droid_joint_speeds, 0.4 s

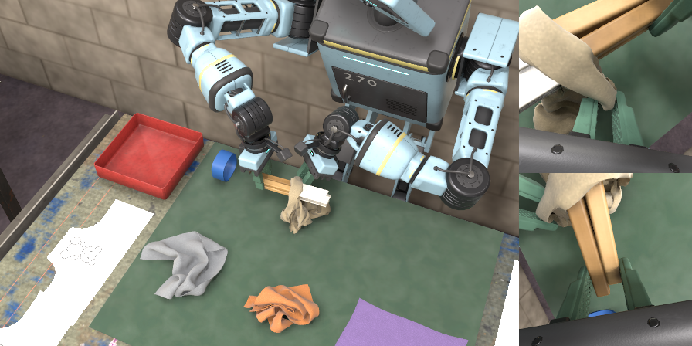R joints 142 37 -115 105 110 -71 -29, 495 -158 953, -1 10 -100, 100 -1 -1, 31. L joints 102 12 -80 113 55 -84 52, 443 -83 912, 34 -35 -87, -71 -70 0, 16. Torso joints 393. Base. Camera 1405 322 2158, -58 -31 -75, -44 90 -3

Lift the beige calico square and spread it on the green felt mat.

[0.00, 0.00, 0.00, 0.00, 0.00, 0.00, 0.00, 1.00, 0.00, 0.00, 0.00, 0.00, 0.00, 0.00, 0.00, 0.95, 0.000, 0.000, 0.000, 0.000]
